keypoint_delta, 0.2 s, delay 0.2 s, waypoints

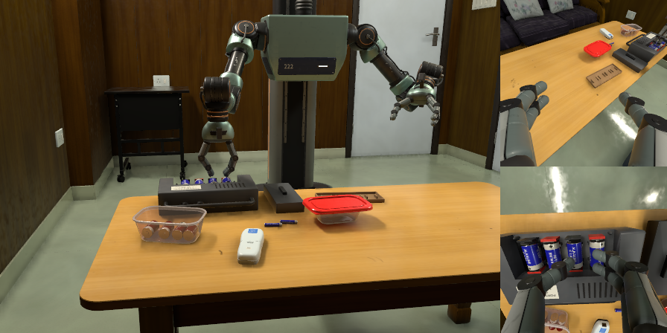R -92 329 1261, 0 100 0, 99 0 16, 26, tips 0 -22 146, 12 21 147, -12 21 147. L 516 196 1410, -44 56 -70, -85 0 53, 106, tips 0 62 145, 12 -61 147, -12 -61 147. Base. Camera 420, 0 24 97, 100 0 0

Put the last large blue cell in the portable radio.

R504518501504501500495501499t500501499i500500499m500500499 L500501500497499502504499497t500500500i500501499m500500500 B500501500
